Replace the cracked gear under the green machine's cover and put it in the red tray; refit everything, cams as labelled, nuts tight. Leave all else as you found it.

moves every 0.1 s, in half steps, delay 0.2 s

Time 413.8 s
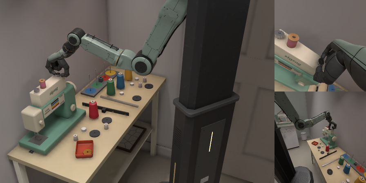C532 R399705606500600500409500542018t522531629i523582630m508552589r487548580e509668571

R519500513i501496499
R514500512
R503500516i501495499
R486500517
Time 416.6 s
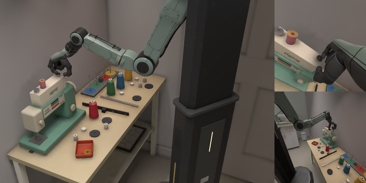C532 R403705608500600500409500542019t522531628i522584631m508552589r487548580e511669572

R471500515i500501500
R467500510
R475500499
R484498488i500501500
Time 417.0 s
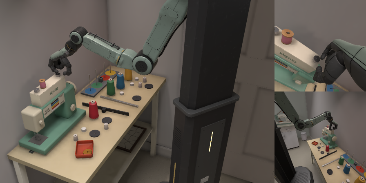C532 R400705611500600500409500542017t522531628i523580630m508552589r487548580e508667573

R494498481
R502498479
R508498479t504501500
R509500483
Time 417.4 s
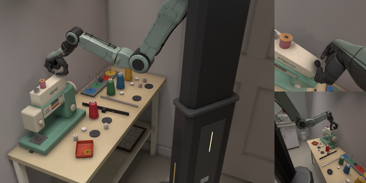C532 R397705610500600500409500542018t519530629i523582630m508552589r487548580e505666573

Rt503501499
Rt500500499
Rt499500500
R501500502
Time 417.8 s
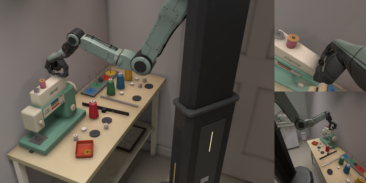C532 R398705606500600500409500542017t523531629i523582630m508552589r487548580e508667572

R501500502500492500500
R500502500500478500500
R500502500500462500500
R499500502500452500500
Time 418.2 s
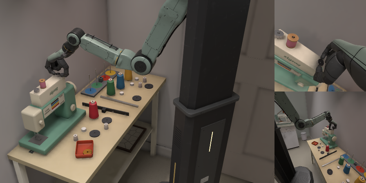C532 R398705607500600500408500540017t522531629i523582630m508552589r487548580e508667572

R499500502500448500500
R498498501500446500500
R498500499498446501500
R498498499498446501500
